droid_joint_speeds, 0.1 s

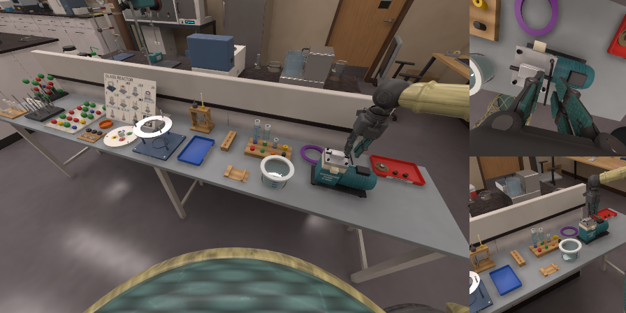R joints 151 65 23 113 -73 -74 -128, 625 -475 222, 0 0 -100, -34 -94 0, 24. Torso joints 622. Base. Head 0 46. Camera 131 0 691, 70 0 -72, 0 -100 0

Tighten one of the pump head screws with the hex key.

[0.00, -0.01, 0.00, 0.00, 0.01, -0.01, -0.06, 0.79, 0.000, 0.000, 0.000, 0.00, 0.00, 0.00]
